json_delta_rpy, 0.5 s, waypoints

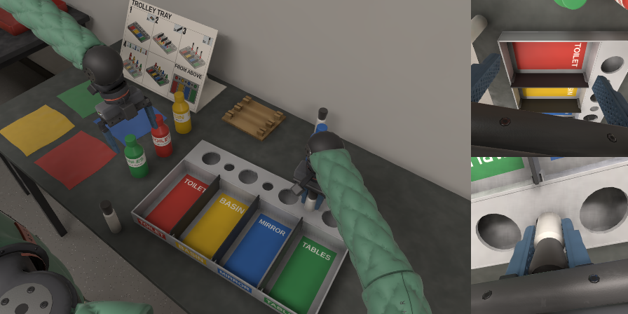R 713 -375 77, 0 0 -100, -10 100 0, 29. L 506 63 222, 2 -21 -98, 99 -13 5, 110. Base. Camera 121 -577 922, 52 41 -75, 62 -79 0

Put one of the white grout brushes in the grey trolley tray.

{"right": {"position": {"x": -0.1, "y": 0.1, "z": -9.9}, "grip": 0.00}, "left": {"position": {"x": -0.3, "y": 0.1, "z": 0.6}}}
